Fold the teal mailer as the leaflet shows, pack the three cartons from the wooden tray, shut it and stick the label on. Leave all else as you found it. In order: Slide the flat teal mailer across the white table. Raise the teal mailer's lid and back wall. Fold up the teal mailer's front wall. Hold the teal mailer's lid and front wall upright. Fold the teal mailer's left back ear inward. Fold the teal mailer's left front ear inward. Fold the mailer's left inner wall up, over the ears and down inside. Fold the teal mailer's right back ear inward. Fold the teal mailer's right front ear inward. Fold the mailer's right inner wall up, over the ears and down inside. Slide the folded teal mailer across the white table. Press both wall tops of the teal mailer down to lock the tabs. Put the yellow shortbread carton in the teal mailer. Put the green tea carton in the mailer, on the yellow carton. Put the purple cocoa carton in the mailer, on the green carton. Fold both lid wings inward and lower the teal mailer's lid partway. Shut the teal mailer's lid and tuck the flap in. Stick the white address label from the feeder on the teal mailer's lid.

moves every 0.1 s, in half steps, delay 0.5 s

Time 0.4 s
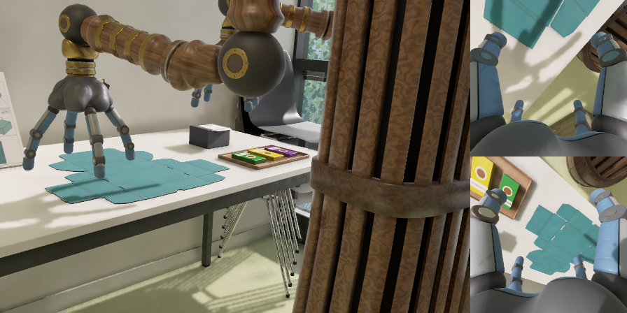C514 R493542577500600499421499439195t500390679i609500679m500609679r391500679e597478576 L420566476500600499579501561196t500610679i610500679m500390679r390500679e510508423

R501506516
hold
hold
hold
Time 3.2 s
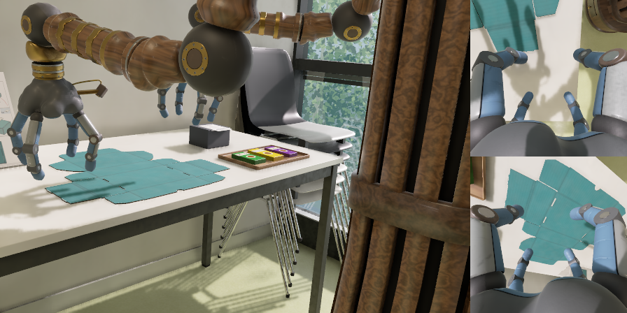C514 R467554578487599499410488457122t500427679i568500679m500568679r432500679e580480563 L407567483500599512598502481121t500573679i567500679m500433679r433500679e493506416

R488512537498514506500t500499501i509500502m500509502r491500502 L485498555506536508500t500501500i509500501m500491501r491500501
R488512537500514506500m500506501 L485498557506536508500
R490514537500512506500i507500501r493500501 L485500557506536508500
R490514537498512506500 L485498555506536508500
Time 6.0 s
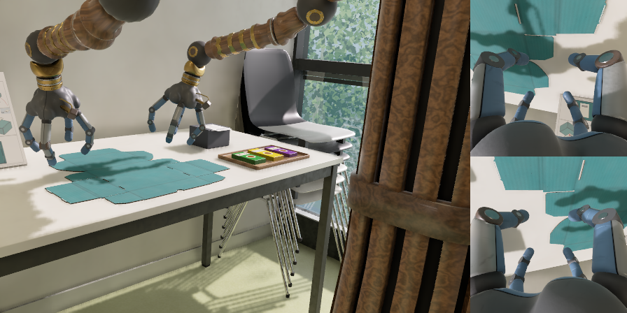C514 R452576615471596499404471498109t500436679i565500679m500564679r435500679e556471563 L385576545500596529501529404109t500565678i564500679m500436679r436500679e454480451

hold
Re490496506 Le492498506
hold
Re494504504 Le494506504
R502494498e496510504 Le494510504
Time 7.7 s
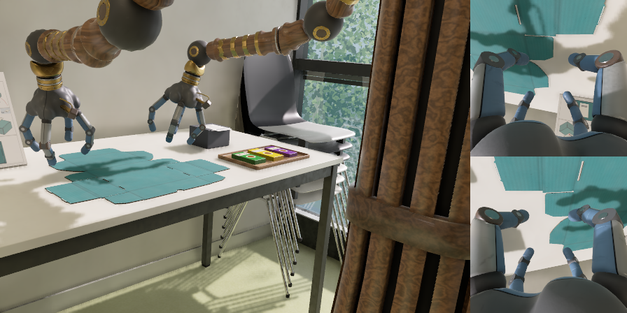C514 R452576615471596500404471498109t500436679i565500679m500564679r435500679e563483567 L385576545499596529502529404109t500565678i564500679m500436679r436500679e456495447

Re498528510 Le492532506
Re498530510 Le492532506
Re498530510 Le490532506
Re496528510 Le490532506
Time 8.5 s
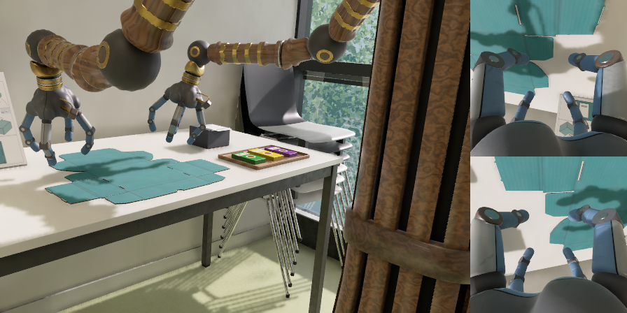C514 R452576615471596500404471498109t500436679i565500679m500564679r435500679e568498571 L385576545499596529502529404109t500565678i564500679m500436679r436500679e455513446

Re494526510 Le488530509
Re494526510 Le488530509
Re494526510 Le488528509
Re494524510 Le489528511
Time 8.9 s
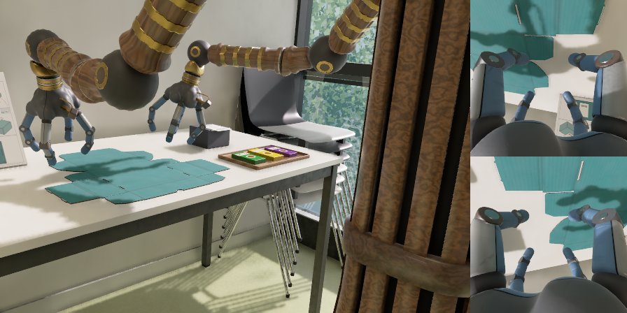C514 R452576615471596500404471498109t500436679i565500679m500564679r435500679e569505573 L385576545499596529502529404109t500565678i564500679m500436679r436500679e455521446

Re494524510 Le489528511
Re494524510 Le489528511
Re492524510 Le489526511
Re492524510 Le489526511
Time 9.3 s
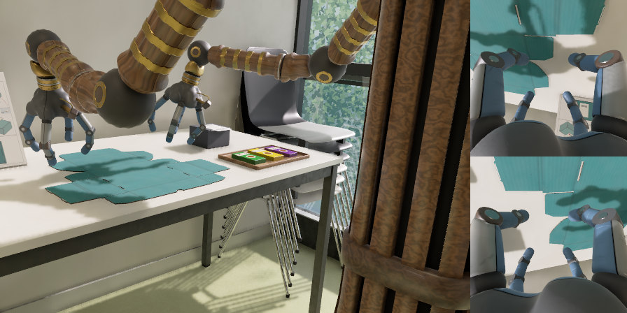C514 R452576615471596500404471498109t500436679i565500679m500564679r435500679e570512575 L385576545499596529502529404109t500565678i564500679m500436679r436500679e453529447

Re492524510 Le489526511
Re492524510 Le487526511
Re492524510 Le487526511
Re492522510 Le487526511
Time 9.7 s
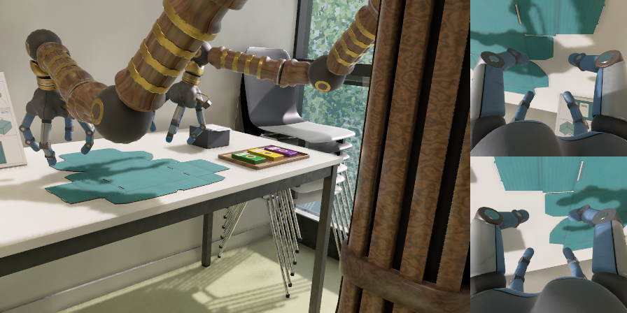C514 R452576615471596500404471498109t500436679i565500679m500564679r435500679e570518578 L385576545499596529502529404109t500565678i564500679m500436679r436500679e452537448

Re492522510 Le489524513
Re490520508 Le489520511
Re490516506 Le491516510
Re492512506 L500500498e490514508
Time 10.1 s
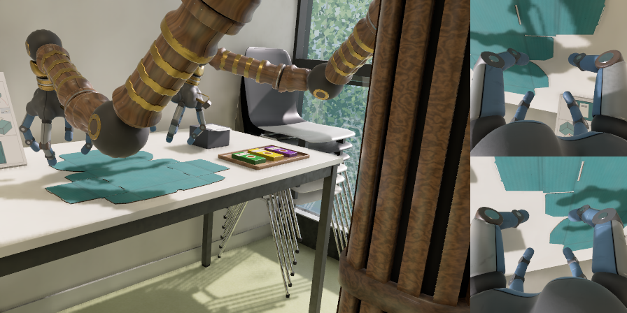C514 R452576615471596500404471498109t500436679i565500679m500564679r435500679e570524580 L385576545499596529502529404109t500565678i564500679m500436679r436500679e450544449

Re492510506 Le492512508
R502500498e492510504 Le492510508
R500500498e492510504 Le492508506
Re492508502
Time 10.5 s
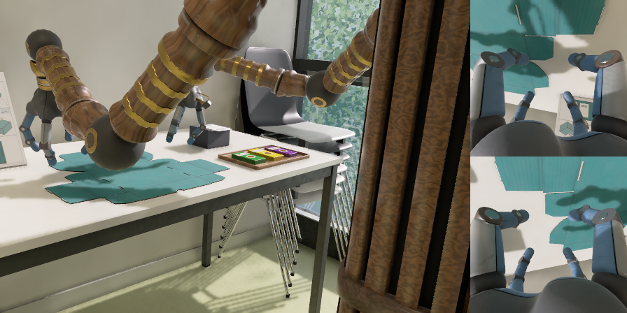C514 R452576615471596500404471498109t500436679i565500679m500564679r435500679e570529582 L385576545499596529501529404109t500565678i564500679m500436679r436500679e448549451

hold
Re494502502 Le496502506
R502500498
hold
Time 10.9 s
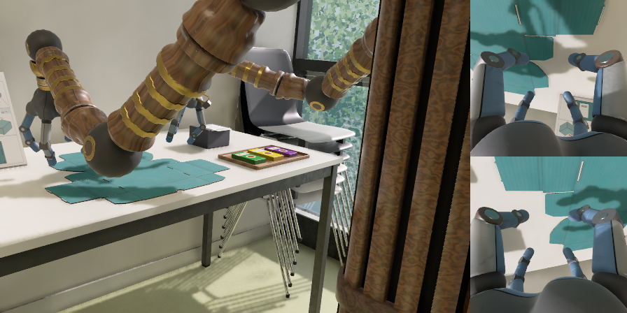C514 R452576615471596500404471498109t500436679i565500679m500564679r435500679e570532583 L385576545500596529502529404109t500565678i564500679m500436679r436500679e446552452

hold
hold
hold
Le481494487
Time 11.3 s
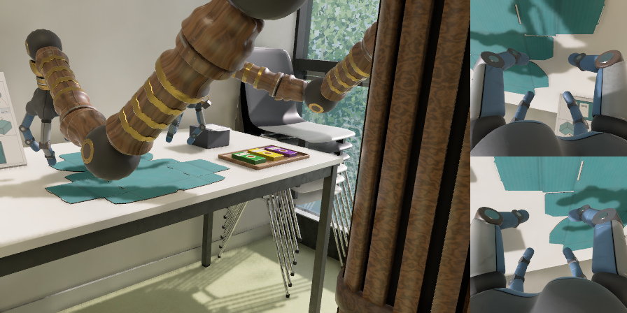C514 R452576615471596500404471498109t500436679i565500679m500564679r435500679e570533584 L385576545500596529501529404109t500565678i564500679m500436679r436500679e446554452

Le467490476
Le463486472
Le463482472
Le463480472
Le465480474
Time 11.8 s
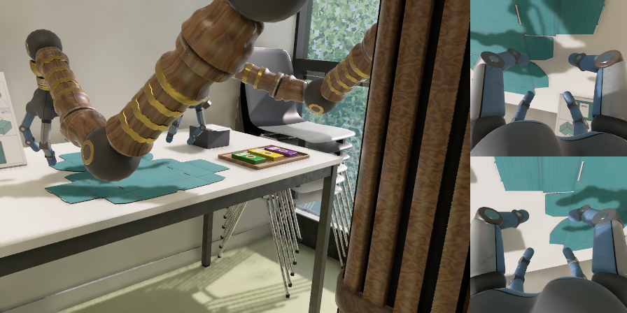C514 R452576615471596500404471498109t500436679i565500679m500564679r435500679e570533584 L385576545500596529501529404109t500565678i564500679m500436679r436500679e445553451

Le463476474
Le463474474
Le463472474
Le463470476
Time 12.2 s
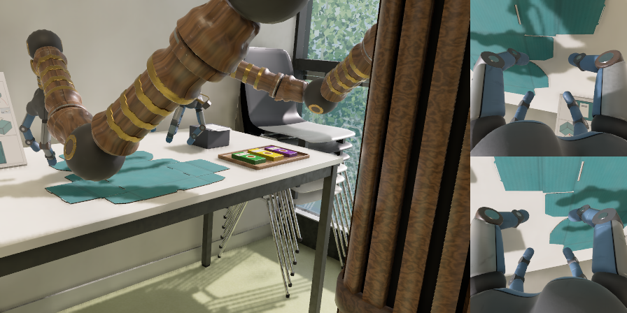C514 R452576615471596500404471498109t500436679i565500679m500564679r435500679e570533584 L385576545499596529501529404109t500565678i564500679m500436679r436500679e437551444

Le463466476
Le465462478
Le465460478
Le465458480
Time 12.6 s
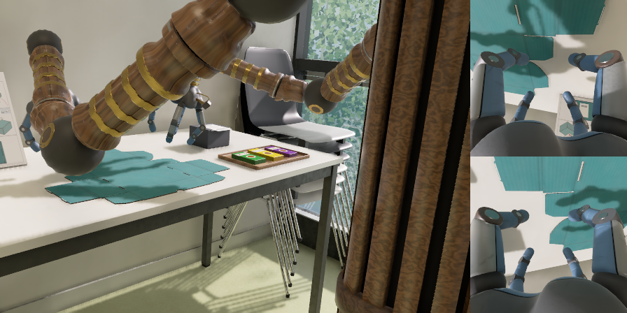C514 R452576615471596500404471498109t500436679i565500679m500564679r435500679e570534584 L385576545499596529502529404109t500565678i564500679m500436679r436500679e429546437

Le465456482
Le465452484
Le467450486
Le469446487
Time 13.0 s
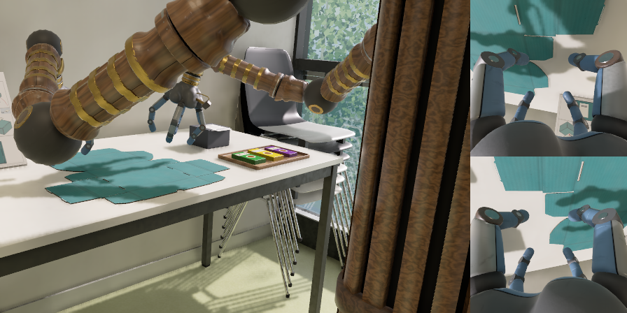C514 R452576615471596500404471498109t500436679i565500679m500564679r435500679e570533584 L385576545499596529502529404109t500565678i564500679m500436679r436500679e422538431

Le471444489
R502498498 Le474444491
Le476442495
Le476438501
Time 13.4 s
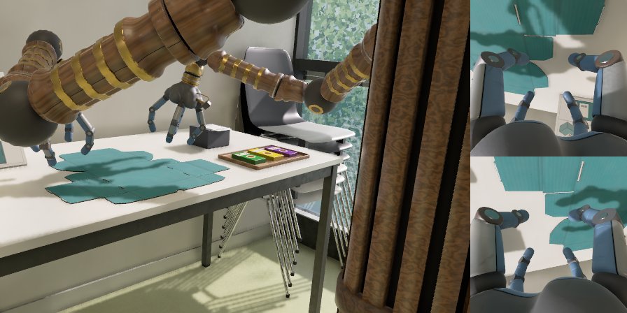C514 R452576614471596500404471498109t500436679i565500679m500564679r435500679e570534584 L385576545499596529502529404109t500565678i564500679m500436679r436500679e414529426

Le478436503
Le482440503
Le486442507
Le489438511
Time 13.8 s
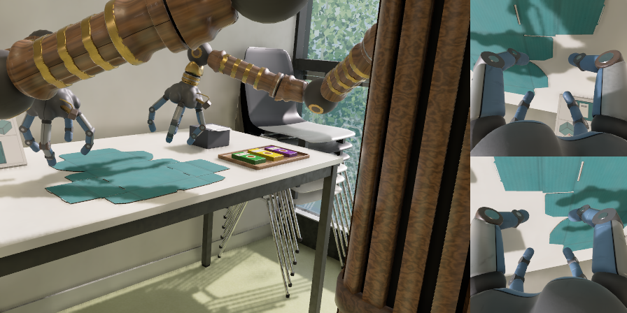C514 R452576614471596500404471498109t500436679i565500679m500564679r435500679e570533584 L385576545499596529502529404109t500565678i564500679m500436679r436500679e408516422

Le491442514
hold
hold
hold
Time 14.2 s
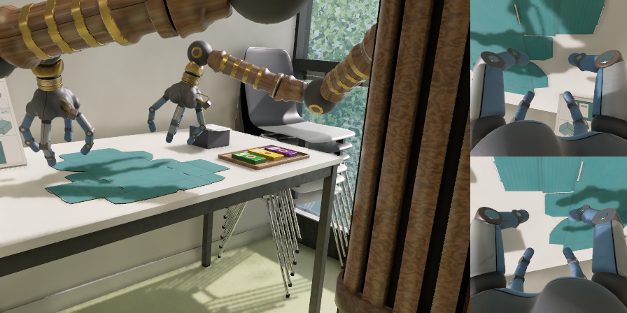C514 R452576614471596500404471498109t500436679i565500679m500564679r435500679e570533584 L385576545499596529502529404109t500565678i564500679m500436679r436500679e404502421

hold
Re500484508
Re507466520
Re511454527
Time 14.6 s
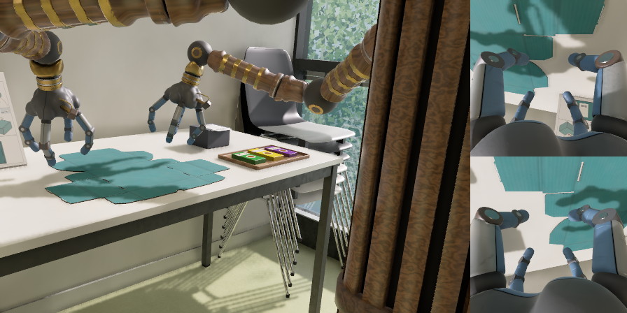C514 R452576614471596500404471498109t500436679i565500679m500564679r435500679e570534584 L385576545499596529502529404109t500565678i564500679m500436679r436500679e402494422

Re511450527
Re509448526
Re507448524
Re505446524
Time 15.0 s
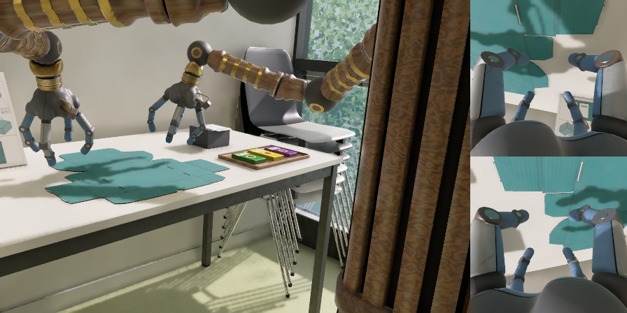C514 R452576614471596500404471498109t500436679i565500679m500564679r435500679e571530586 L385576545500596529502529404109t500565678i564500679m500436679r436500679e402494422

Re501444522
Re499444518
Re497444516
Re495444514
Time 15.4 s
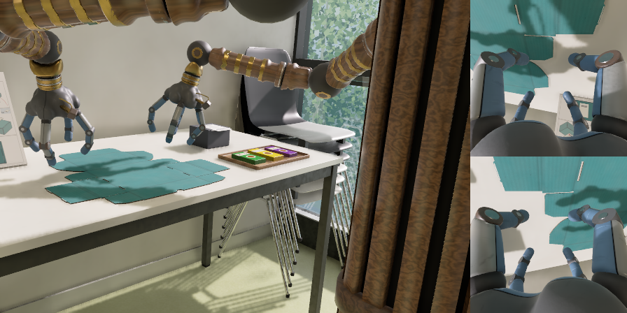C514 R452576614471596500404471498109t500436679i565500679m500564679r435500679e574519592 L385576545500596529502529404109t500565678i564500679m500436679r436500679e402494422

Re491444512
Re489442511
hold
Re490490500
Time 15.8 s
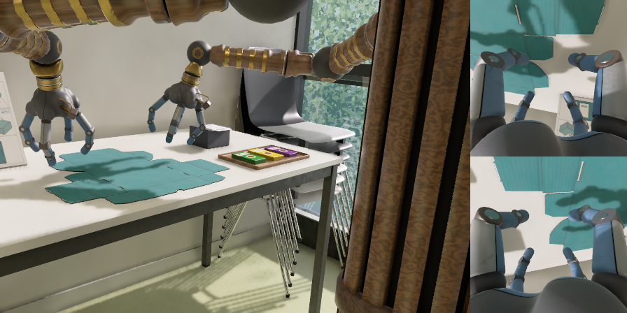C514 R452576614471596500404471498109t500436679i565500679m500564679r435500679e576506597 L385576545500596529501529404109t500565678i564500679m500436679r436500679e402494422

hold
hold
R502502498 L502502498
R502524498 L502526498
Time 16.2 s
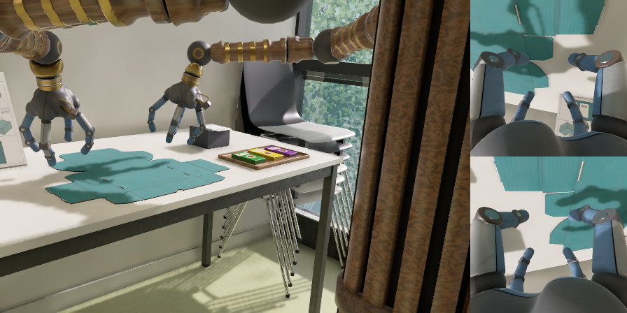C514 R452576615471596500404471498109t500436679i565500679m500564679r435500679e576495599 L385576545500596529501529404109t500565678i564500679m500436679r436500679e402494422

R502548498 L504548496
R502552496e486528493 L504552496500498500500
R502540496500502500500 L502540496
R502528496 L504530496e506518508
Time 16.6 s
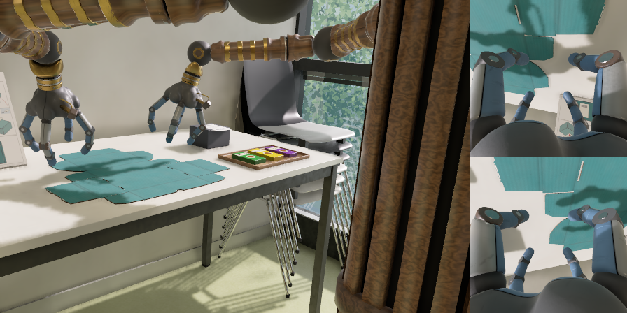C514 R452576614471596500404471498109t500436679i565500679m500564679r435500679e576495599 L385576545500596529501529404109t500565678i564500679m500436679r436500679e402494422

R506522494 L506522494e504510506
R513510485 L513510487
R523504477 L523504479
R527502473t500496501 L527504475502500500500
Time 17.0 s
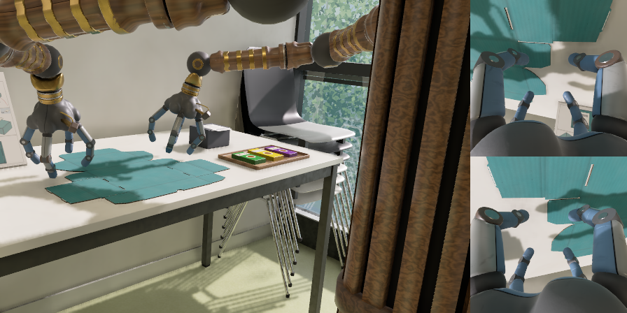C514 R452587614471596499404471499109t500436679i565500679m500564679r435500679e575500598 L385587544500596529502529404109t500565678i564500679m500436679r436500679e403500422

R527502473 L527502473t500505501
R527502471t500494501 L527502473t500506502
R527502473t500493501e524504503 L527502473t500507502e499504478
R527502473e524502501 L529504473t500507502e497502478
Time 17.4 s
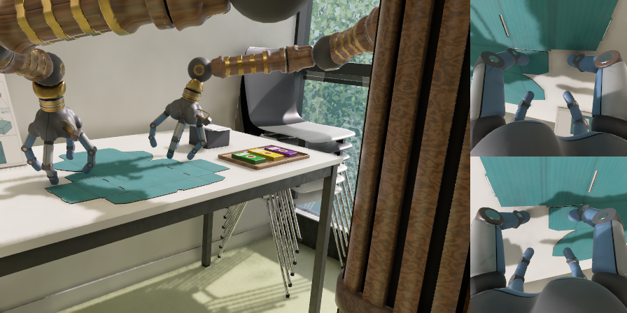C514 R455589612471596500404471499106t500439678i565500679m500564679r435500679e577501598 L388589542499596528502529404106t500561678i564500679m500436679r436500679e403501420

R527502473t500493501e522504501 L527504475t500508501e499504480
R517502481t500492501 L517504483t500509501
hold
Lt500509501
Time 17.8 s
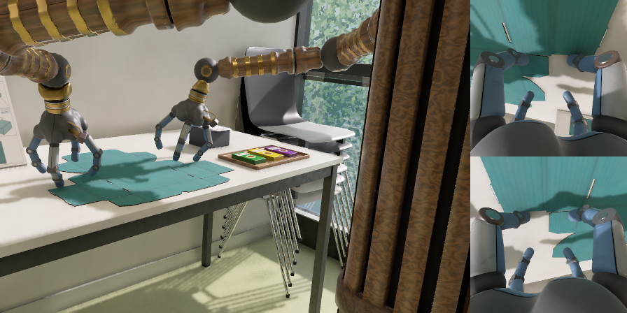C514 R460589606471596500404471499106t500438679i565500679m500564679r435500679e583502599 L393589537499596529502529404106t500561678i564500679m500436679r436500679e402501414

Rt500492501
B499500500
Lt500510501 B490500500
B475500500
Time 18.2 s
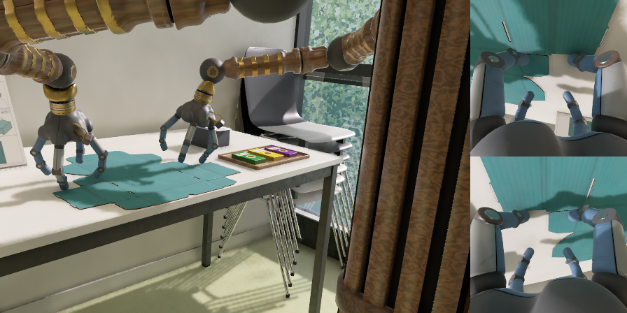C514 R464589603471596500404471499108t500437679i565500679m500564679r435500679e587501599 L396589534499596529502529404107t500563678i564500679m500436679r436500679e402501411

Rt500491501 Lt500511502 B460500500
Rt500490501 L511502489504500500500t500512502 B451500500
Rt500490501 Lt500512502 B450500501
B456500501
